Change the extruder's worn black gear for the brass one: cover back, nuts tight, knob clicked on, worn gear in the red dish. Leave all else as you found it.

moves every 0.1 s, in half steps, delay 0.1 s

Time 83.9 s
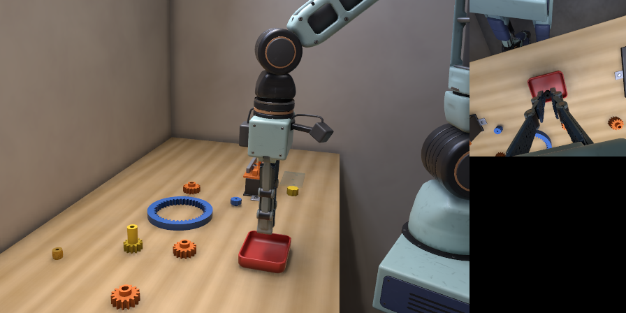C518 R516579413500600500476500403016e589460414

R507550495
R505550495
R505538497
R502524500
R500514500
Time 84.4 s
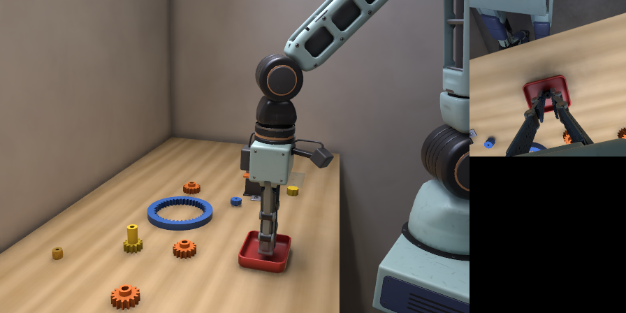C518 R517590412500600500476500403016e583461415

R498506500
hold
hold
R500502500500500500511
R500500500
R498494500
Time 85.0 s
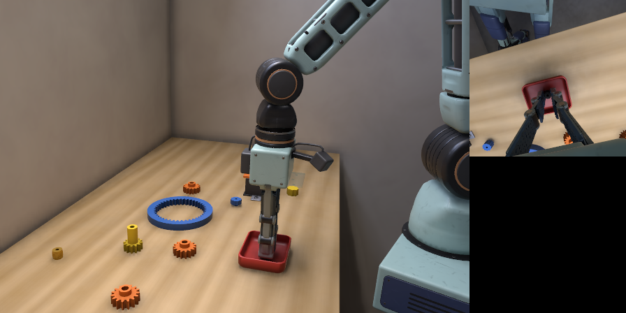C518 R517591412500600500476500403023e582461415

R498488500
R500472502
R500456502500500500505
R492442501
R476438499
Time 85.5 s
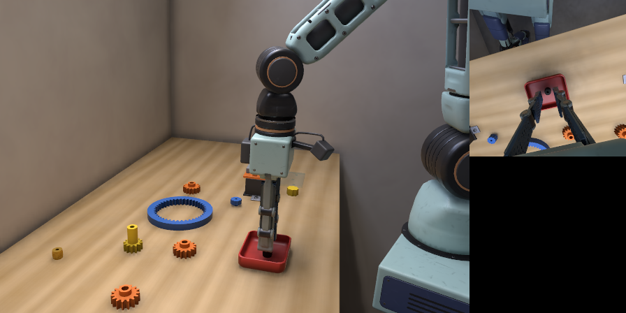C518 R516585412500600500476500403032e586461414

R448448497
R420462495
R402480495
R398494494e410518496
R396500494
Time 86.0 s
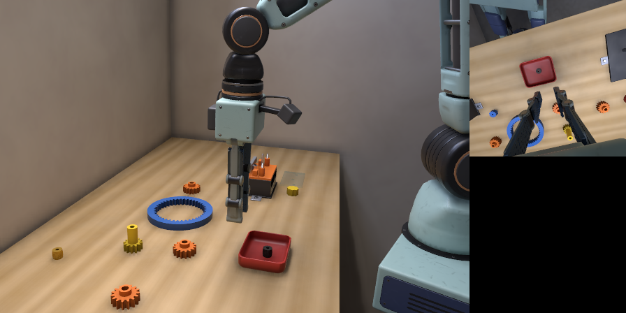C518 R497572411500600500476500403032e573463415

R396500494
R396500496
R396502496
R396502494
R396500494
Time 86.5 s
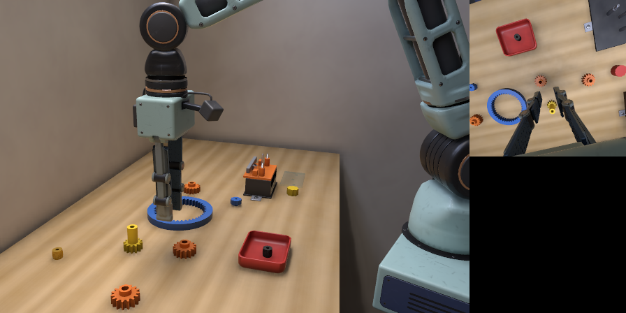C518 R472573410501600500476501403032e553471414

R396498496
R396500496
R398502496
R396504496500502502500
R408516495
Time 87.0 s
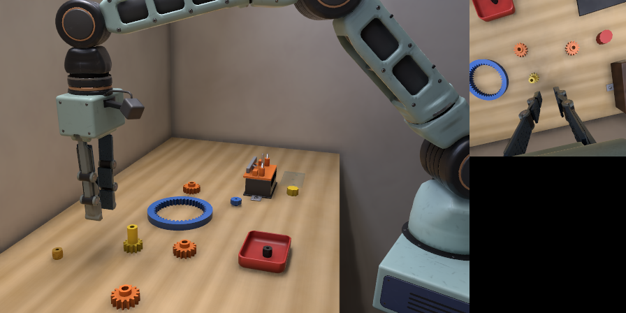C518 R441573408501600500476501403032e525494413

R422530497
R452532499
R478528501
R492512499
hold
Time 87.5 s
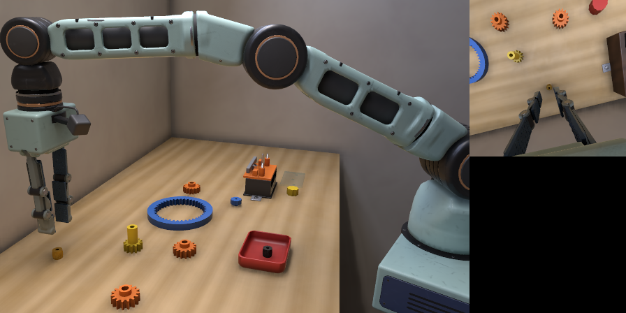C518 R427580408501600500476501403032e514512412

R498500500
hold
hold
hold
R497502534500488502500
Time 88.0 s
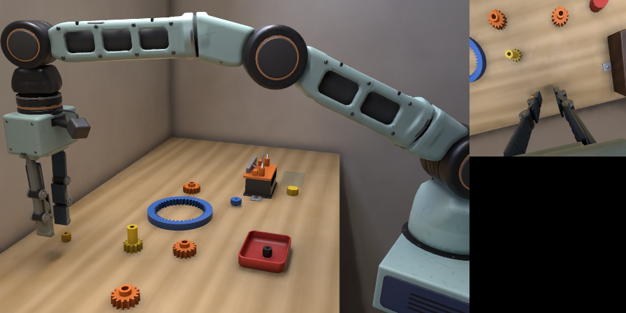C518 R427580408500600500476501403032e514511412

R495506564499476506500
R496512562499472506500
R497516538501474506500
R497512520501484504500
hold
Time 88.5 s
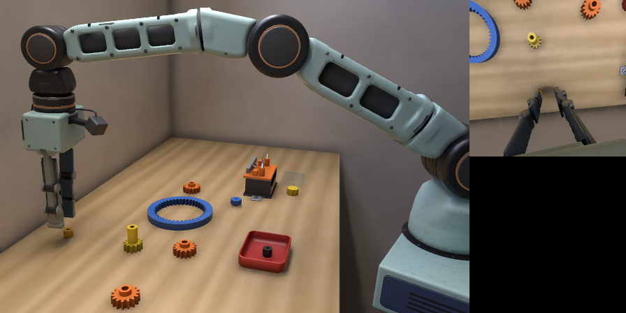C518 R426583420496600500496500400032e517507419

hold
hold
R498516516500502500500
R498532532500506500500
R498540526
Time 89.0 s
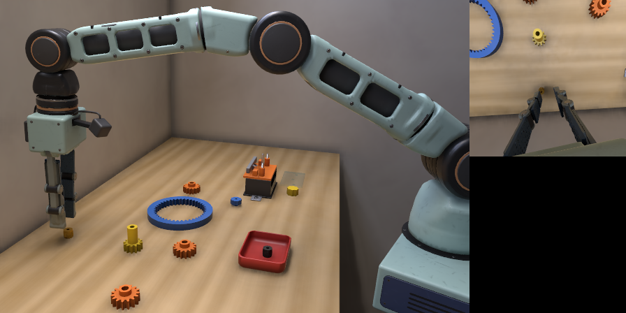C518 R425585422495600500496500400032e516508421

R499532508
R500522498
R500514500500500500468
R500506500
hold
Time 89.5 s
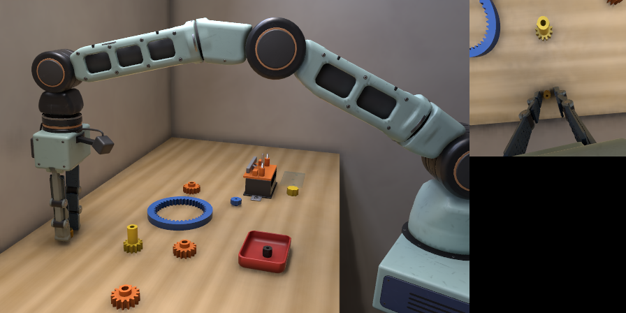C518 R425592424496600500494500400032e516509421

R500500500
hold
hold
hold
hold
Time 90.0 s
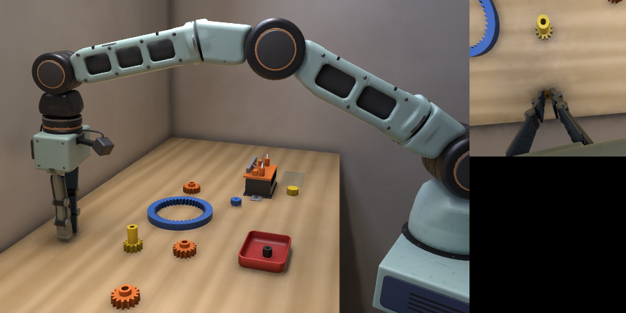C518 R425592425496600500494500400016e516509421

R500472500
R500442500
R502416500
R509408505500502500500
R530410520500504500500
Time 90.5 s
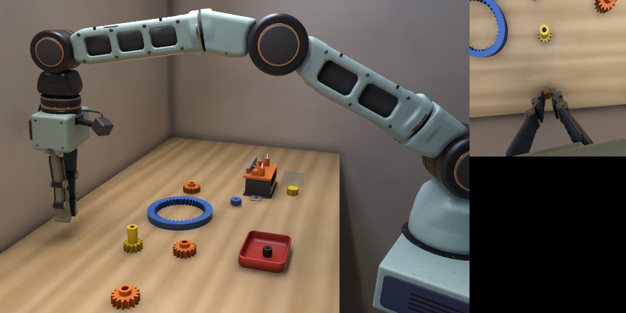C518 R425581425495600500494500400016e517507421

R553426540500506500500
R572454552
R583474560500504498500
R586490562500504498500
R586496562500506498500
